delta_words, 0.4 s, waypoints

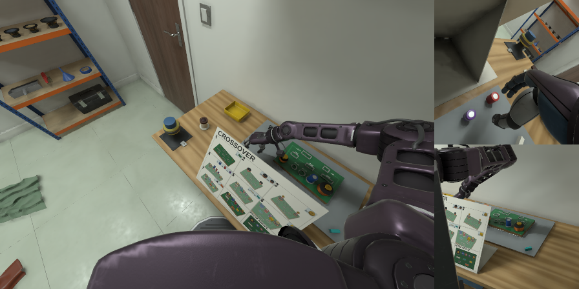R 167 583 343, 0 100 -1, -92 0 38, 40, tips 13 13 104, 20 65 106, 5 66 105, -8 33 55, -18 33 50. Base. Camera 693, 0 84 54, 100 0 0

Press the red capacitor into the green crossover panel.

R left 39 down 17 away 17 tipaway 1 ccw 2 open 1t500500500i500500500m500500500r500500499l500500500 B500500500
